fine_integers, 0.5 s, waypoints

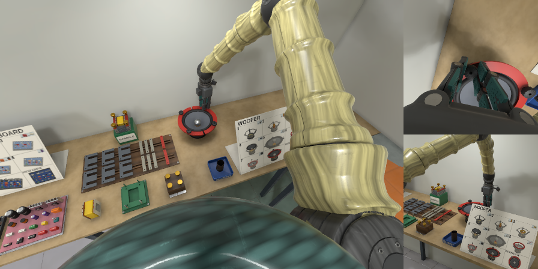R 858 -301 132, 0 0 -100, -99 -13 0, 24. Base. Head -19 52. Camera 121 -27 847, 58 -20 -79, -33 -94 0
85805,-30098,13230,-23552,20742,-28,2419,0,0,0,-3342,9076

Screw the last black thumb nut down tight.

85841,-30003,13273,-10194,29629,-82,1792,-2,0,-7,-3340,9075
